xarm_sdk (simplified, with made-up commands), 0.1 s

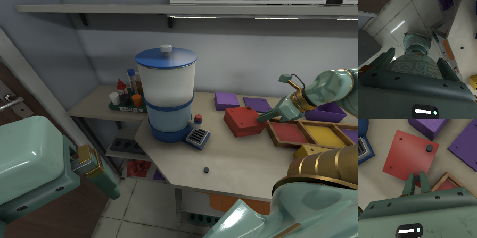R 294 -524 76, 50 8 -86, 16 -99 0, 15. L 281 51 227, 0 0 -100, 0 -100 0, 110. Base. Head -35 43. Camera 181 -48 410, 60 -42 -68, -57 -82 0
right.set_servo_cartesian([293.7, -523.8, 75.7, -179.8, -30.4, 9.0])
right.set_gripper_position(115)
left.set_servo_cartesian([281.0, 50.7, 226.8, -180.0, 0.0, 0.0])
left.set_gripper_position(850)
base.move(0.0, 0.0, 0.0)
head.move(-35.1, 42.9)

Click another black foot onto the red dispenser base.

right.set_servo_cartesian([293.9, -522.8, 74.3, -179.4, -30.1, 9.2])
right.set_gripper_position(262)
left.set_servo_cartesian([281.0, 50.4, 227.3, -180.0, 0.0, 0.0])
